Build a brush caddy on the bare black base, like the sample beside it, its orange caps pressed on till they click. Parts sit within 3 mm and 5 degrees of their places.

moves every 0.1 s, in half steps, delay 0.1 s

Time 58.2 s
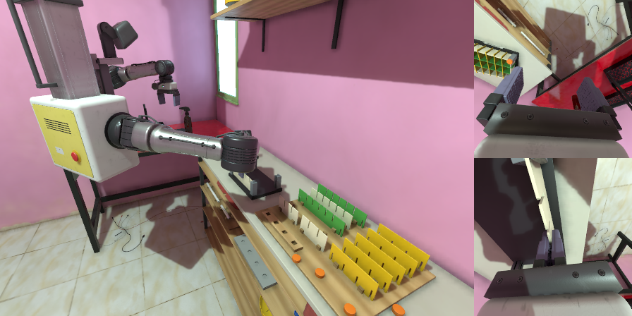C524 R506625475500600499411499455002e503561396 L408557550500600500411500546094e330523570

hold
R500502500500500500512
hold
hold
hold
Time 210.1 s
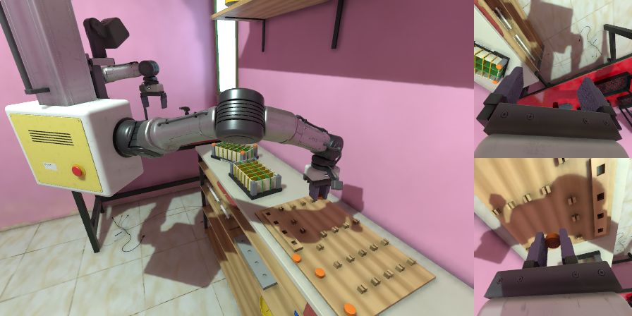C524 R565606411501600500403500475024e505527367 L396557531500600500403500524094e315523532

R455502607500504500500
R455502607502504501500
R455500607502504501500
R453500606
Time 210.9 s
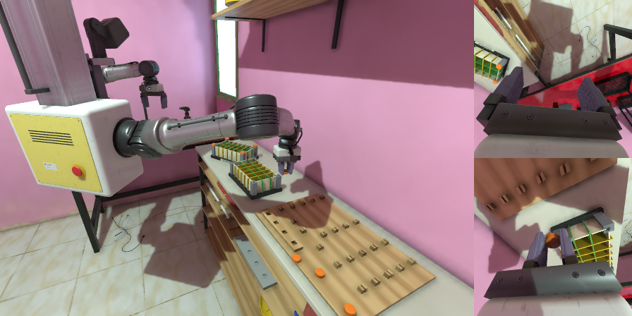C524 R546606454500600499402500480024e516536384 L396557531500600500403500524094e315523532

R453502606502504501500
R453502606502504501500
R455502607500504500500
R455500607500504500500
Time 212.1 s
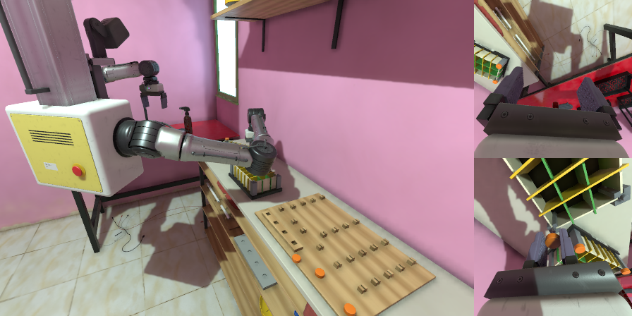C524 R521611512500600499401500488024e520583433 L396556531500600500403500524094e315523532

R501516498
hold
hold
hold
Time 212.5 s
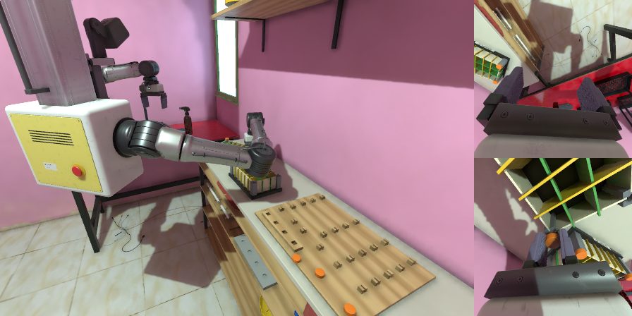C524 R521614512501600500401501488024e520584432 L396557531500600500403500524094e315523532

R504502501501500503500
R505504504
R503508503
R502510501
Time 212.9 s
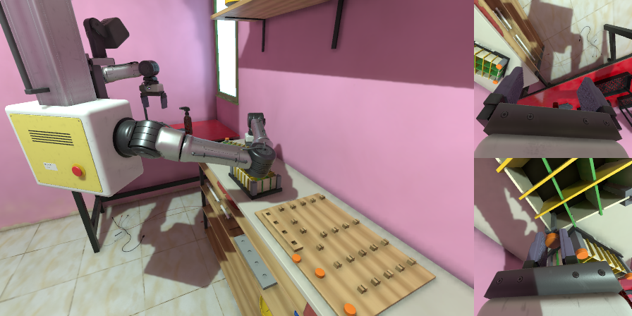C524 R521614513499600500401499487024e520584432 L396557531500600500403500524094e315523532

R500512500
R500512500
R500510500
R500510500
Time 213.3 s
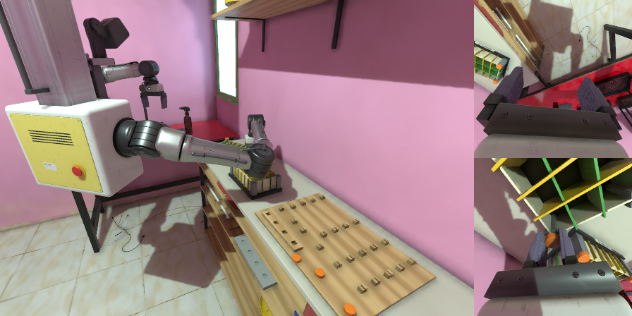C524 R521617513499600500401499488024e520585432 L396557531500600500403500524094e315523532

R498512499499500502500
R497516497
R495512496
R495516496497500501500
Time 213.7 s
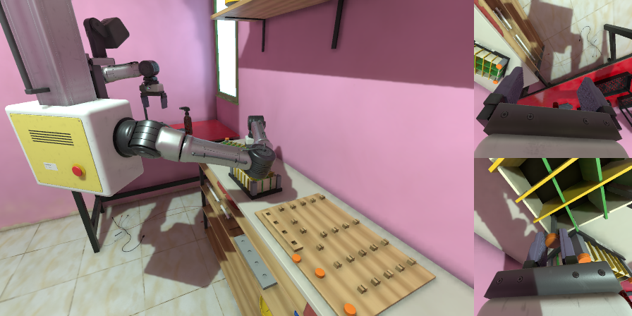C524 R521618513499600500401499488024e520585432 L396556531500600500403500524094e315523532

R494520493497500503500
R492524493
R490526492497500503500
R490528492
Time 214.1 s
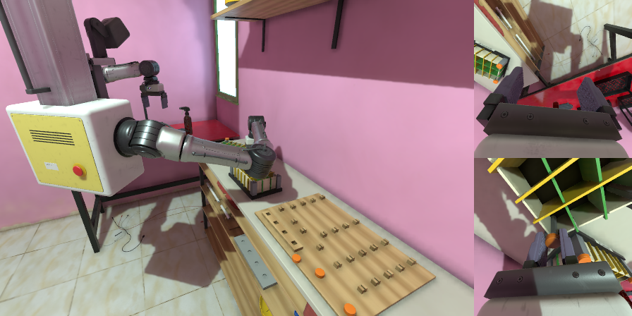C524 R521618512498600500401498488024e520585431 L396556531500600500403500524094e315523532

R490528492
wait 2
R492522493
R495514496498500499500
R496506499
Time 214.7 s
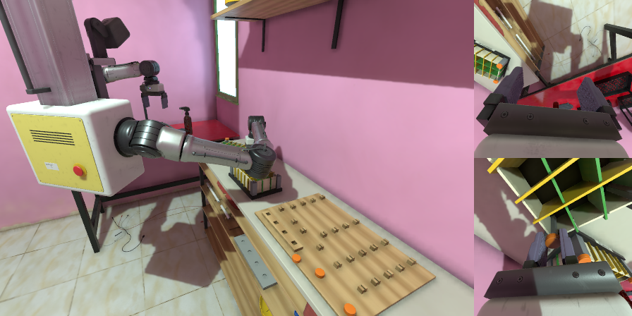C524 R521618512498600500401498488024e520585432 L396556531500600500403500524094e315523532

R500500500501500498513e502492501
hold
hold
hold
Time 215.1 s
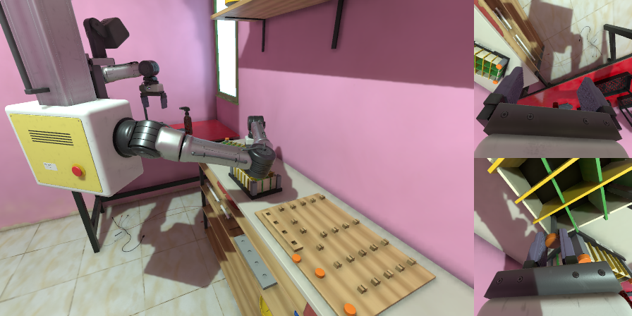C524 R521618512499600500401499488024e520584432 L396556531500600500403500524094e315523532

hold
hold
hold
hold
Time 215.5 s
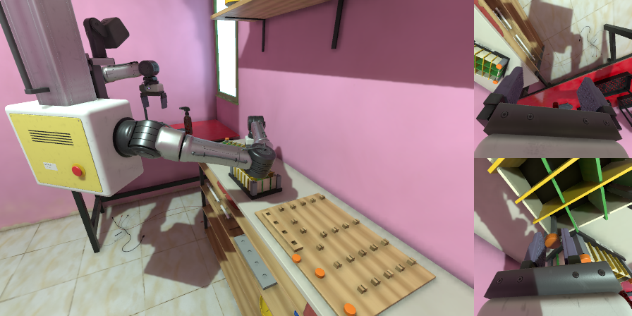C524 R521618512499600500401499488037e520584432 L396556531500600500403500524094e315523532

R499498502
hold
R500500500
hold
hold
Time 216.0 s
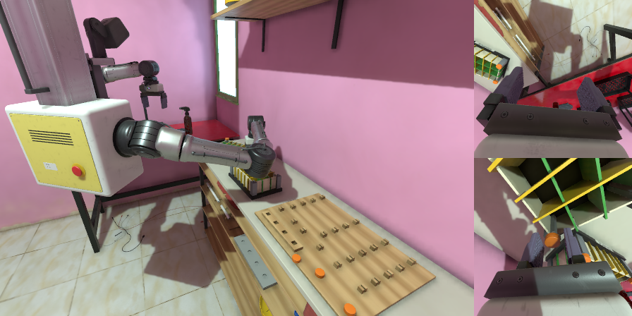C524 R521618513499600500401499488037e520584432 L396556531500600500403500524094e315523532

R500482500
R501460498500500500505
R504440484
R507438462
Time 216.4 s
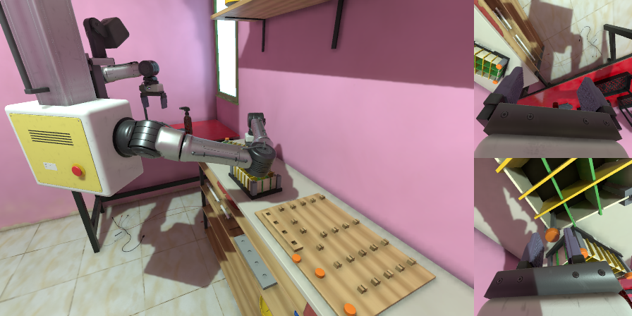C524 R521611512499600500401499488037e521582431 L396556531500600500403500524094e315523532

R512456427500502500500
R516484401500504500500
R518498386500506500500
R518500386
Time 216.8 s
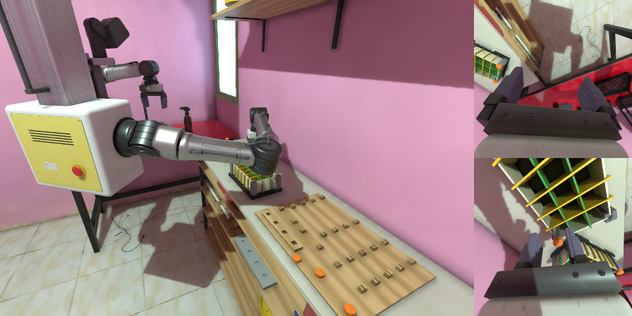C524 R524606494500600501400500490042e524570412 L396557531500600500403500524094e315523532

R519498389500504500500
R519500389499504502500e475360402
R517500388499504502500
R518500386500504500500
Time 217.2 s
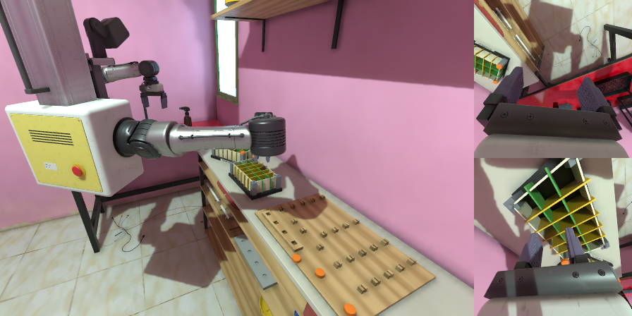C524 R527606474499600500400499493042e522548396 L396557531500600500403500524094e315523532

R518500386500504500500
R518500386500506500500
R519498389
R517500388498504499500
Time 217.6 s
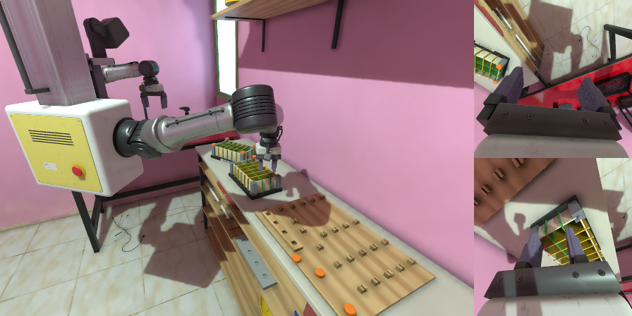C524 R532606448500600501400500496042e509524377 L396557531500600500403500524094e315523532

R517500388497504501500
R517500388499504502500
R519500389500504500500
R519500389500504500500
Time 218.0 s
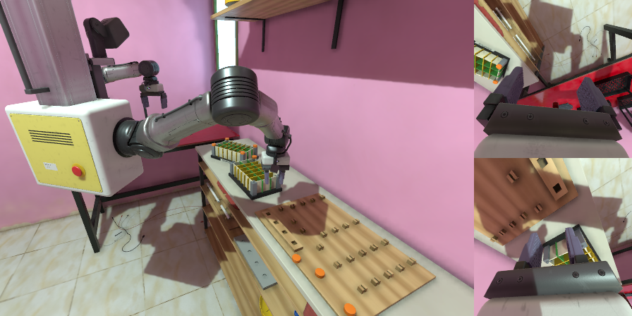C524 R535606428499600500400499499042e501518368 L396556531500600500403500524094e315523532

R517500388500506500500
R518500386
R518500386498504499500
R519500389498504499500
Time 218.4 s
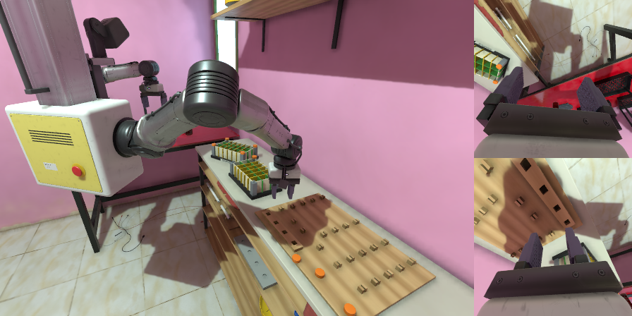C524 R539606402499600501400499502042e488515355 L396557531500600500403500524094e315523532

R518500391498504499500
R519500389500504500500
R518502391500506500500
R515512398
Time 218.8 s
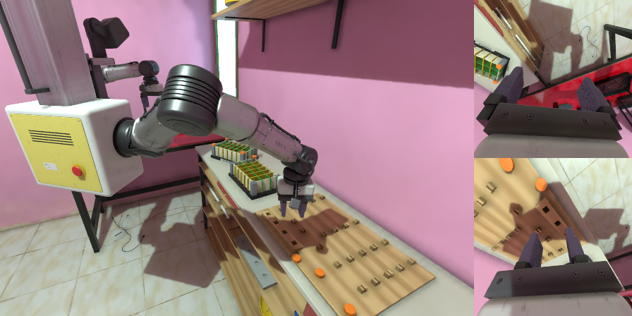C524 R542606382499600501400499505042e482517349 L396556531500600500403500524094e315523532

R510538426498504499500
R506564459
R503576486
R501570496
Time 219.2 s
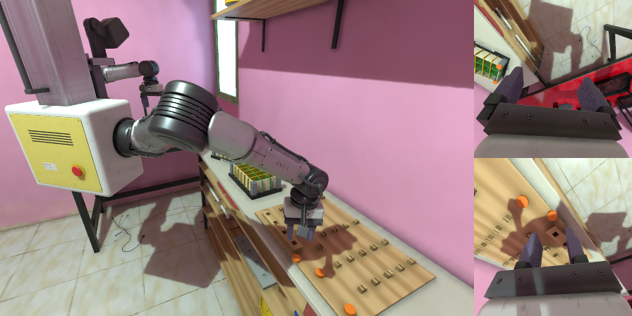C524 R544617368500600501400500507042e481525345 L396557531500600500403500524094e315523532

R500550500
R500530500
R500514500
hold
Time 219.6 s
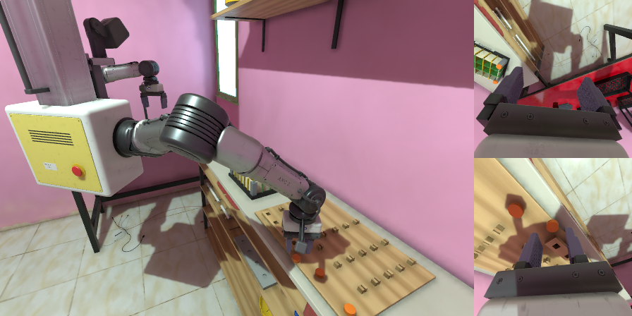C524 R544624368500600500400500507042e484528345 L396557531500600500403500524094e315523532

hold
hold
R502514501
R502530501
R501542503500498500500
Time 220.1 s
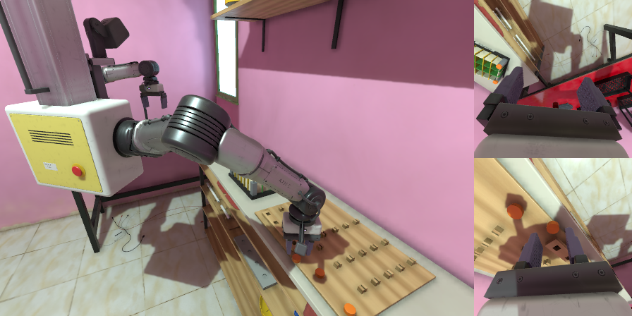C524 R545627368500600500400500507042e485530345 L396557531500600500403500524094e315523532

R500542500
R500536500
R500526500
hold
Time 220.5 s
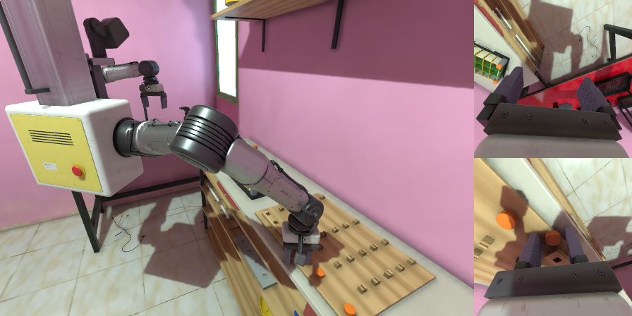C524 R545635368500600500400500506042e488534346 L396557531500600500403500524094e315523532

R500504500
hold
R499500497500500500460
R500500500500500500460
R500500500500500500460
hold
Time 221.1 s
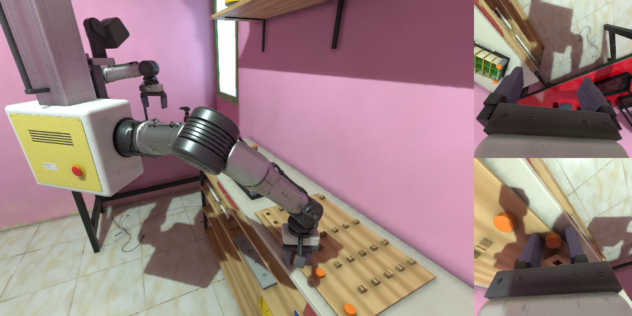C524 R545635368500600500400500506041e488534346 L396557531500600500403500524094e315523532

R500500500500500500463
hold
hold
hold
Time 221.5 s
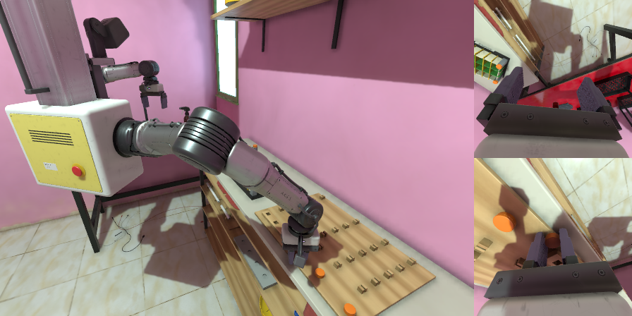C524 R545635368500600500400500506024e488534346 L396557531500600500403500524094e315523532

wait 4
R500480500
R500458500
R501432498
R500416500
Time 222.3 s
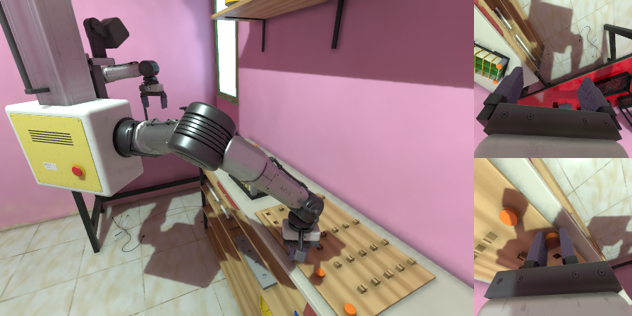C524 R545628368500600500400500506024e485530345 L396557531500600500403500524094e315523532

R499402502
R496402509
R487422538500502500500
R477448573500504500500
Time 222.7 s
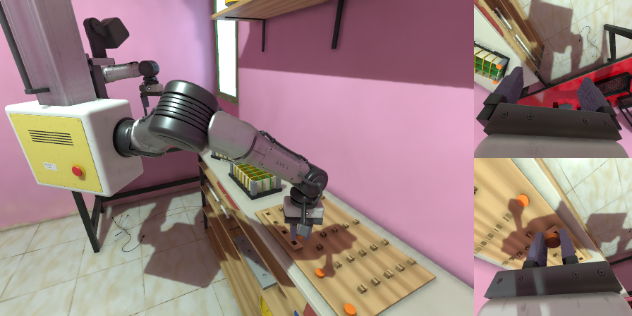C524 R544609371500600500400500507025e478520345 L396557531500600500403500524094e315523532

R469476599502506501500
R464492611502506501500
R463500614502506501500
R463502612499506502500
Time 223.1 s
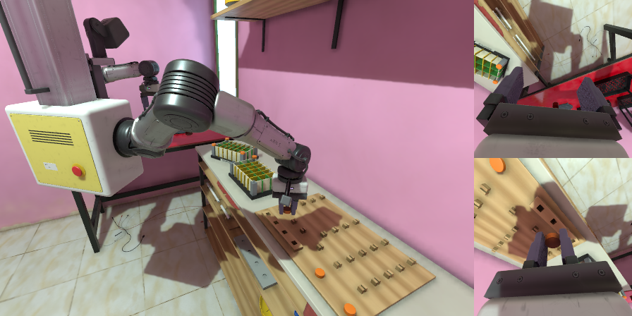C524 R537605393500600500401500511024e482514352 L396557531500600500403500524094e315523532

R465500613500506500500
R465500613500506500500
R463500612502506501500
R461502612502506501500
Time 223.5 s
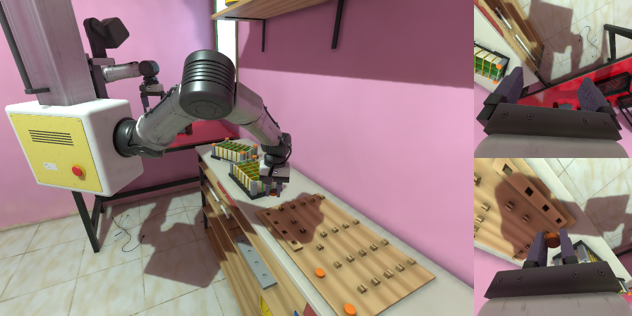C524 R529605416500600500401500515024e491511362 L396557531500600500403500524094e315523532

R463500612502506501500
R463500612500506500500
R463500612500508500500
R466506607500508500500
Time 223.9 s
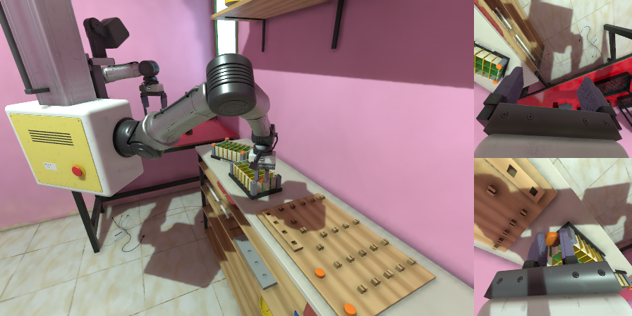C524 R521605439500600500402500520024e502514374 L396557531500600500403500524094e315523532

R473522582
R482538555502502501500
R491540529
R496530509
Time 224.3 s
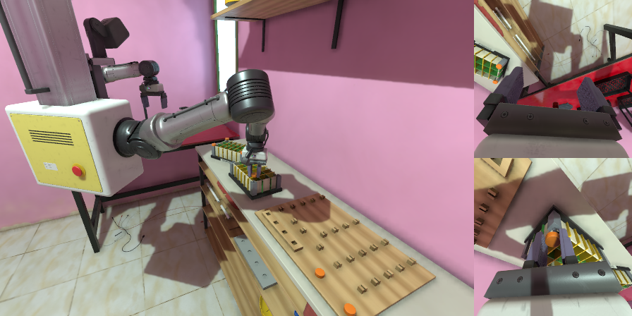C524 R517611452500600500403500522024e511522383 L396557531500600500403500524094e315523532

R500514500
hold
R500500500
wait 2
R502502501
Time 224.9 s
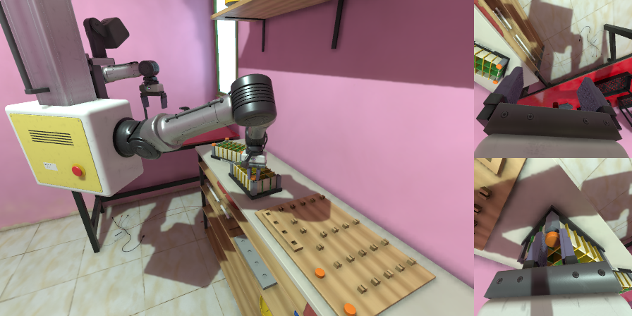C524 R517613452500600500403500522024e511523383 L396557531500600500403500524094e315523532

R502504501502500501500
R502508501
R500510500
R500512500
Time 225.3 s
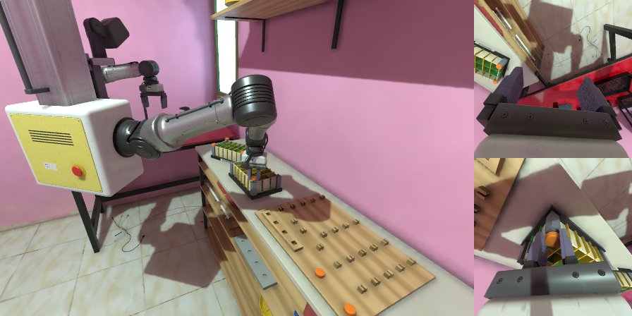C524 R517615452499600501403499522024e512524383 L396557531500600500403500524094e315523532

R500512500
R500512500
R500512500
R498510499
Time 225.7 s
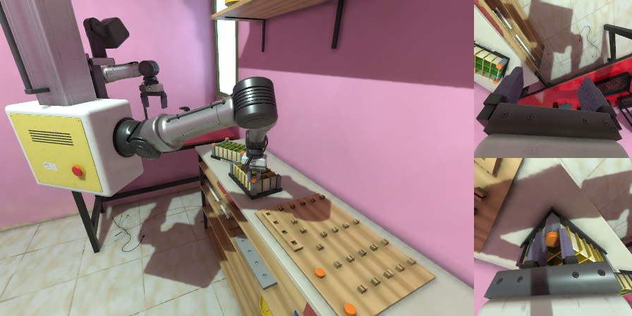C524 R517617452499600501402499522024e512524384 L396557531500600500403500524094e315523532

R496510499499500502500
R493514497499500504500
R491518496
R489522496499500504500
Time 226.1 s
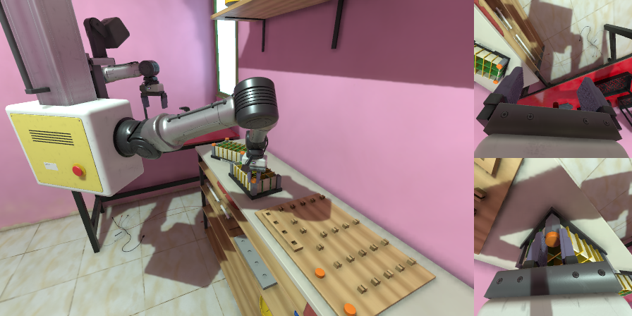C524 R517617452499600501403499522024e513525384 L396556531500600500403500524094e315523532

R487524495
R485528494498500506500
R483530493
hold
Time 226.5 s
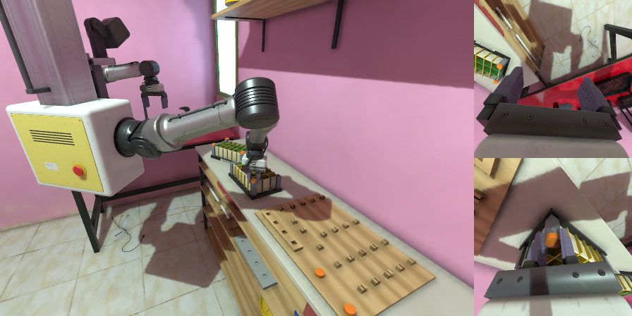C524 R517618452498600500403498522024e513525385 L396557531500600500403500524094e315523532

hold
hold
R491518496
R494510498500500500500
R498502499501500498500
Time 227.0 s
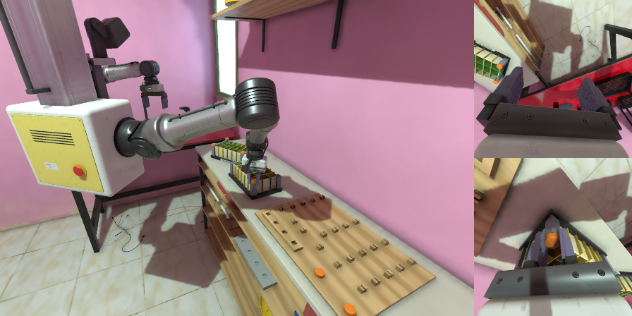C524 R517618452498600500403498522024e513525385 L396557531500600500403500524094e315523532

R502496501501500496513
R503496503
R503496503
hold
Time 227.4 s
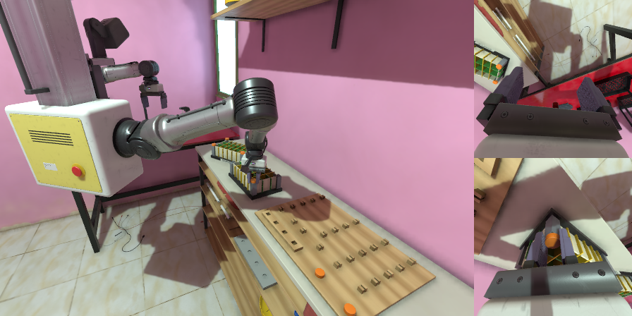C524 R517618452499600501402499522025e513525385 L396556531500600500403500524094e315523532

hold
hold
hold
hold
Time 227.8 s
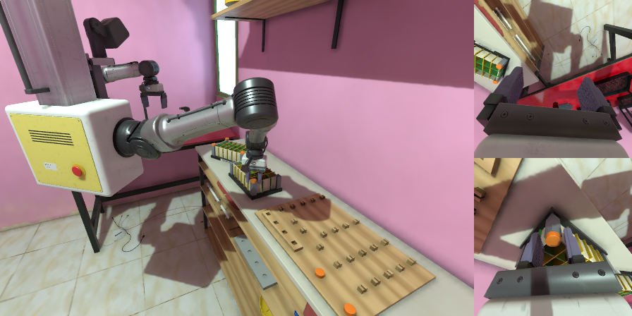C524 R517617452500600501403499522037e513525384 L396556531500600500403500524094e315523532

R500482500
R501460496500500500505
R508442480
R518442455500498500500
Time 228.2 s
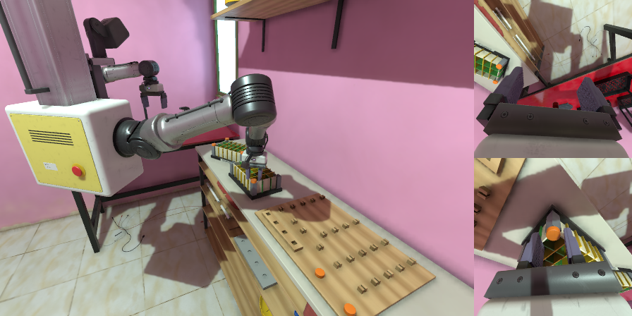C524 R518611451500600501402500522037e510521382 L396556531500600500403500524094e315523532

R531460428500496500500
R540484406500496500500
R544498395500496500500
R545500393500496500500
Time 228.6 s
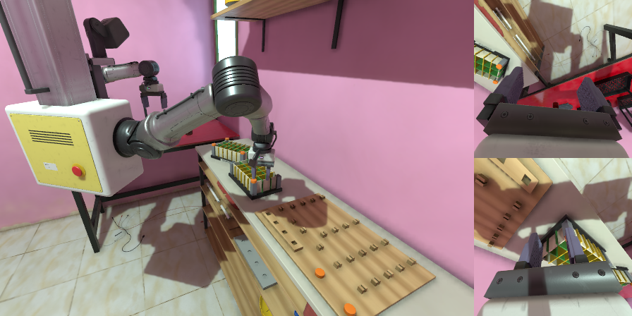C524 R524605436500600501402499520042e502514374 L396557531500600500403500524094e315523532

R546500391498494499500
R545500393499494497500
R543500392
R543500392500496500500
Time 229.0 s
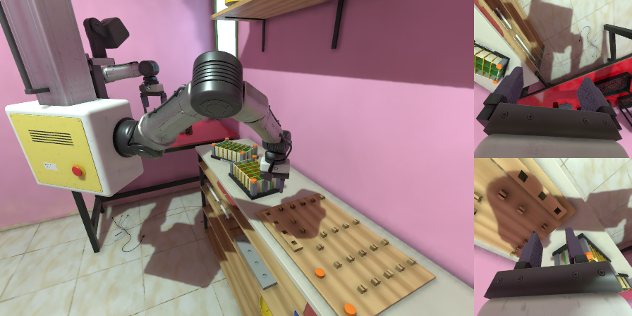C524 R535605411501600501401500516042e490512361 L396556531500600500403500524094e315523532

R543500392498494499500
R545500393499494497500
R545500393499494497500
R544500395
